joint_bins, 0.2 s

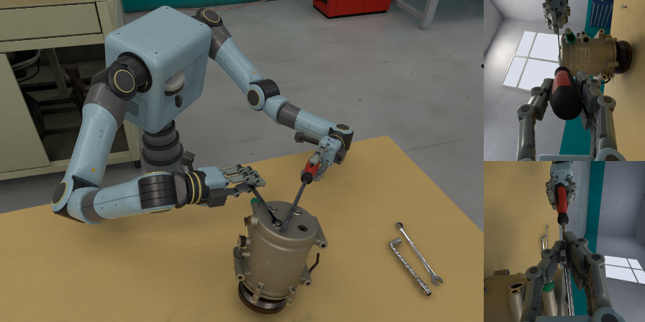R joints 44 60 94 115 -71 47, 587 -362 219, 53 80 -29, 17 23 96, 0. L joints 72 -20 33 92 -75 3, 661 -199 159, -5 -97 22, -5 -22 -97, 30. Torso joints 201. Camera 850 -938 824, -35 67 -65, 88 47 1

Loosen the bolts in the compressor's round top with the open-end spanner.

128 128 128 128 128 128 0 128 128 128 128 128 128 2 128
